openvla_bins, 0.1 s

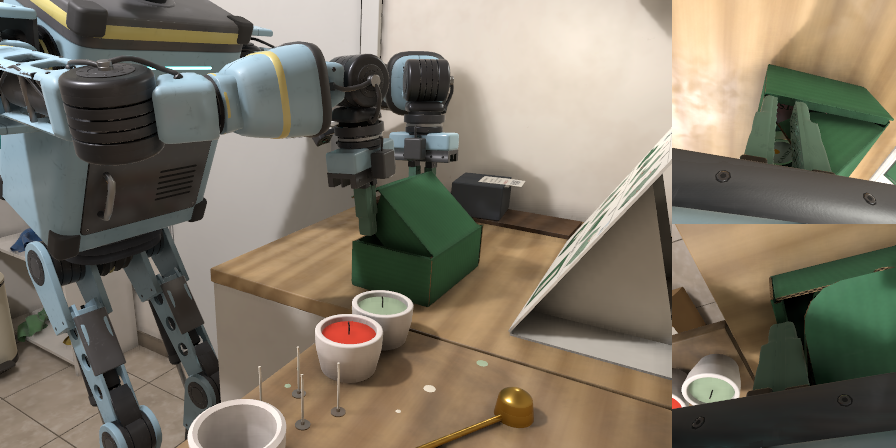R 47 3 771, 10 94 31, 56 -31 77, 0. L 151 -40 925, 0 98 21, 83 12 -54, 14. Base. Camera 1185, 1 -95 -30

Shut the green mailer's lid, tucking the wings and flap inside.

127 129 129 128 128 128 1 127 128 129 128 128 128 32 128 128 128
